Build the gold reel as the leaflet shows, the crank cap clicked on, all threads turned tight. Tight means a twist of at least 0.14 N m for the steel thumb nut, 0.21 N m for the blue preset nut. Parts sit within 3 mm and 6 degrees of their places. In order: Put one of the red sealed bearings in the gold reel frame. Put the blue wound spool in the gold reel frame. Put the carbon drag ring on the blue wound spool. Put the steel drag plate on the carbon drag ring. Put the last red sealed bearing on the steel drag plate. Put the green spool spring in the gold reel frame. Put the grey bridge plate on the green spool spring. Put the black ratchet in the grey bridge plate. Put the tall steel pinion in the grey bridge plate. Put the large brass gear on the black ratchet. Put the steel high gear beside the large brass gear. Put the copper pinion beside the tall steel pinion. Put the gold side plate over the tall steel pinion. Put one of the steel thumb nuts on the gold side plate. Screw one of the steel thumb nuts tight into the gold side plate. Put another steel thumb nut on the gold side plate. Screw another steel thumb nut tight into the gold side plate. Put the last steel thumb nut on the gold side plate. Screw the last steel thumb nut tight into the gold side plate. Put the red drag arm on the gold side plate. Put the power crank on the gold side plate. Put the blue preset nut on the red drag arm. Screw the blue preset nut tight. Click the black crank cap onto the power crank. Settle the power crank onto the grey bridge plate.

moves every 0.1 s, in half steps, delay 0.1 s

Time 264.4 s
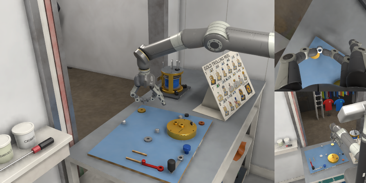C524 R507665584500599511600500503013t500479658i530599675m500516660r470601674e582564520

R510444501
R521422504500498500500r500498501
R545412508500494500500
R569414515499492498500
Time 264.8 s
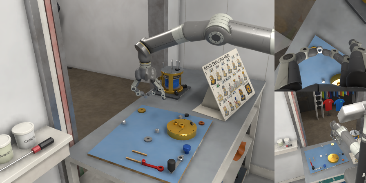C524 R509654585500599511600500503013t500479658i530599675m500516660r470596675e583554518

R591424520499492498500
R603438525499490498500
R605446533499488498500
R599448546499488498500
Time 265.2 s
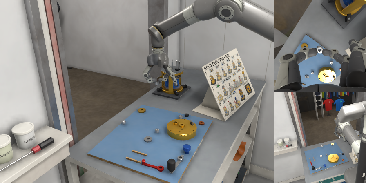C524 R528637589499599511599500510013t500479658i530599675m500516660r470595676e592531516

R587450565499488498500
R572452583499488498500
R553460601499488498500
R535466610499488498500
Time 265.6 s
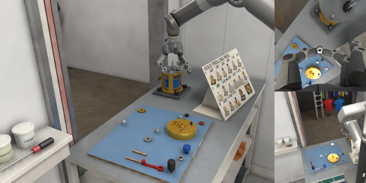C524 R547626603498599511598500520013t500479658i530599675m500516660r470595676e602520522

R519474610500488500500
R509476606500490500500
R507480591500492500500
R505486576501494502500
